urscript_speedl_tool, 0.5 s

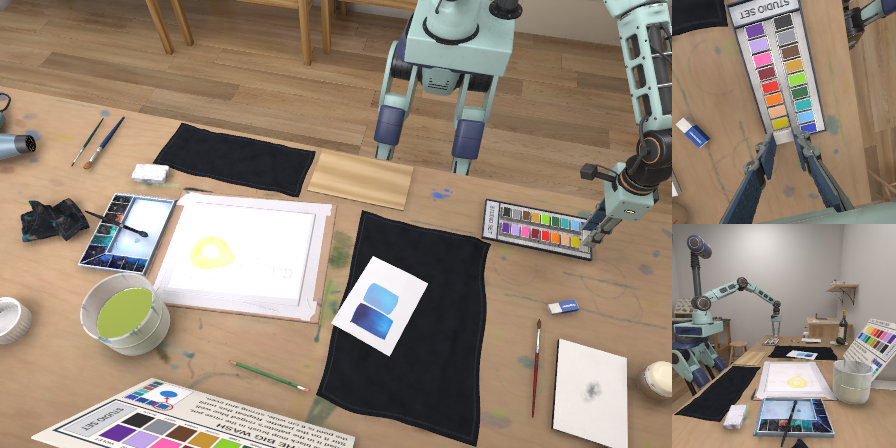R 555 873 541, -1 100 1, 25 -1 97, 29. Base. Camera 936, -1 84 55, 100 2 0

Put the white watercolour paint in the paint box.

speedl(in_tool([-0.013, -0.003, 0.023, 0.00, 0.00, 0.00]), a=5)
rq_move(220)
set_base([0.000, 0.000, 0.000])
